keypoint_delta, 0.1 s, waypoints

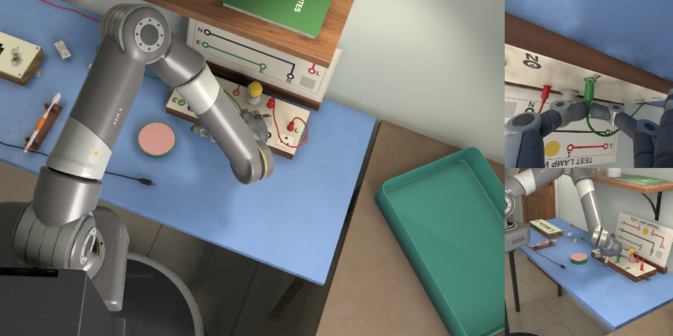R 115 1332 765, -4 62 78, -100 4 -9, 1, tips 0 -14 158, 30 120 161, 0 10 161, -30 125 156. Base. Camera 1410, 10 90 42, 99 -11 0

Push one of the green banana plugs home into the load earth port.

R500501500496499499505499500t500499500i500506495m500498500r500500500 B501500500
